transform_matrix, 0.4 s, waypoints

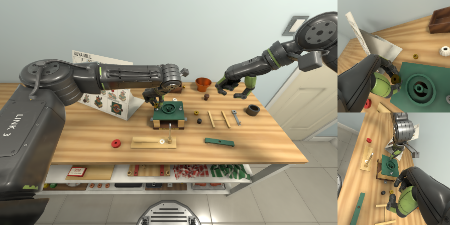R 429 -211 242, 0 1 -100, 43 90 1, 10, tips 17 29 106, 17 65 108, 7 44 74, -10 40 66, -21 39 59. L 533 58 113, 0 1 -100, -71 -70 -1, 20, tips 16 -29 124, 24 -64 125, 6 -64 125, -10 -43 56, -22 -42 51. Base. Head 0 46. Camera 104 -2 499, 70 0 -72, 0 -100 0
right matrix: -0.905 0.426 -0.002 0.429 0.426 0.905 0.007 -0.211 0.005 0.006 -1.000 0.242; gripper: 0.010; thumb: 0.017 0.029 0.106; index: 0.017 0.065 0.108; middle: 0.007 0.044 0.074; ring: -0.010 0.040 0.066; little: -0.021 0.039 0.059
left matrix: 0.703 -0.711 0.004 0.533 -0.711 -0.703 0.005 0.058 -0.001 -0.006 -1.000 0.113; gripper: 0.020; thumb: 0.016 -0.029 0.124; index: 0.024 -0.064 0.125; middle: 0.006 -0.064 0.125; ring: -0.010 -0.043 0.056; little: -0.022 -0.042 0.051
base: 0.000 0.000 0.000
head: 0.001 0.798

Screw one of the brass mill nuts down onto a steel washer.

right matrix: -0.905 0.426 -0.002 0.429 0.426 0.905 0.006 -0.211 0.004 0.005 -1.000 0.243
left matrix: 0.703 -0.711 0.003 0.533 -0.711 -0.703 0.005 0.058 -0.002 -0.006 -1.000 0.103; gripper: 0.005; thumb: 0.016 -0.039 0.122; index: 0.023 -0.059 0.123; middle: 0.006 -0.059 0.123; ring: -0.011 -0.042 0.056; little: -0.021 -0.042 0.051
head: 0.002 0.798
